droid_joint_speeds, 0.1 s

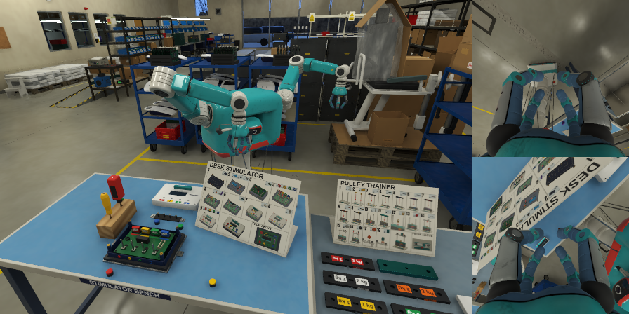R joints 133 72 -114 125 -56 72 115, 338 -230 320, -1 -1 -100, -61 79 0, 31, tips 0 -23 122, 23 0 122, 0 21 123, -22 0 122. L joints 63 146 -75 111 -60 83 21, 155 621 324, 1 -1 -100, 76 65 1, 32, tips 0 23 123, 23 0 123, 0 -23 123, -23 0 123. Torso joints 558. Base. Camera 1183 -758 800, -76 46 -45, 53 85 -2

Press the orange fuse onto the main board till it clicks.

[-0.40, -0.78, 0.35, 0.11, -0.29, -0.48, -0.60, 0.85, 0.000, 0.000, 0.000, 0.000, 0.000, 0.000, 0.000, 0.002, 0.016, 0.000, 0.000, 0.000, 0.00, 0.01, 0.01, 0.01, 0.00, 0.00, 0.00, 0.74, 0.000, 0.000, 0.000, 0.000, 0.000, 0.000, 0.000, 0.000, 0.000, 0.000, 0.000, 0.000, -0.001, 0.000, 0.000, 0.00]
